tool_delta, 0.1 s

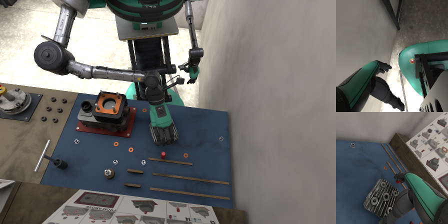R 27 687 308, 0 100 0, 35 0 -94, 96, tips 15 -22 118, 21 116 118, 4 116 119, -13 117 116, -28 114 95. L 158 886 763, -40 76 52, -57 -65 51, 96, tips 15 12 123, 21 -106 124, 4 -106 125, -13 -107 122, -28 -104 102. Base. Camera 1522, 5 87 48, 100 -6 0

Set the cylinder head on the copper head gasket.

R501499512t500499500i500500500m500500500l500500500 L500500500 B500500500
